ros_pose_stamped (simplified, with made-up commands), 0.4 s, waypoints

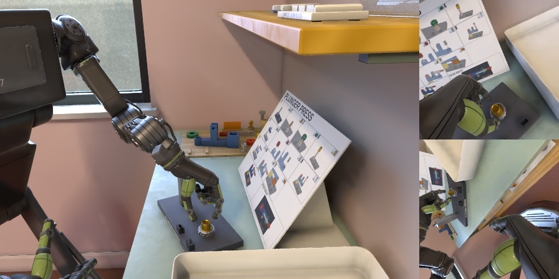R 402 -178 102, -37 91 17, 34 31 -89, 96, tips 15 -12 123, 21 106 124, 4 106 125, -13 107 122, -28 104 102. L 562 58 64, 15 -18 -97, -82 -57 -1, 19, tips 15 -23 124, 15 -71 125, 7 -44 74, -10 -40 66, -21 -39 60. Base. Camera 859 -511 504, -41 83 -37, 90 43 -3
right_pose: {position: {x: 0.4021, y: -0.1784, z: 0.1015}, orientation: {x: -0.589, y: -0.261, z: -0.024, w: 0.765}}
right_gripper: {position: 0.0960}
right_thumb: {thumb_x: 0.0149, thumb_y: -0.0120, thumb_z: 0.1231}
right_index: {index_x: 0.0211, index_y: 0.1056, index_z: 0.1242}
right_middle: {middle_x: 0.0039, middle_y: 0.1063, middle_z: 0.1253}
right_ring: {ring_x: -0.0125, ring_y: 0.1067, ring_z: 0.1216}
right_little: {little_x: -0.0281, little_y: 0.1044, little_z: 0.1022}
left_pose: {position: {x: 0.5622, y: 0.0579, z: 0.0636}, orientation: {x: 0.881, y: -0.459, z: 0.108, w: 0.048}}
left_gripper: {position: 0.0195}
left_thumb: {thumb_x: 0.0151, thumb_y: -0.0229, thumb_z: 0.1240}
left_index: {index_x: 0.0154, index_y: -0.0708, index_z: 0.1252}
left_middle: {middle_x: 0.0066, middle_y: -0.0440, middle_z: 0.0737}
left_ring: {ring_x: -0.0099, ring_y: -0.0399, ring_z: 0.0661}
left_little: {little_x: -0.0212, little_y: -0.0388, little_z: 0.0595}
base: {forward: 0.0000, left: 0.0000, turn_left: 0.000}

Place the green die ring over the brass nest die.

right_pose: {position: {x: 0.4020, y: -0.1781, z: 0.1016}, orientation: {x: -0.590, y: -0.261, z: -0.024, w: 0.764}}
left_pose: {position: {x: 0.5312, y: 0.1457, z: 0.1486}, orientation: {x: 0.899, y: -0.426, z: 0.091, w: 0.043}}
left_gripper: {position: 0.0432}
left_thumb: {thumb_x: 0.0151, thumb_y: -0.0069, thumb_z: 0.1240}
left_index: {index_x: 0.0154, index_y: -0.0868, index_z: 0.1251}
left_middle: {middle_x: 0.0057, middle_y: -0.0437, middle_z: 0.0734}
left_ring: {ring_x: -0.0099, ring_y: -0.0398, ring_z: 0.0661}
left_little: {little_x: -0.0209, little_y: -0.0388, little_z: 0.0595}
base: {forward: 0.0001, left: 0.0000, turn_left: 0.000}
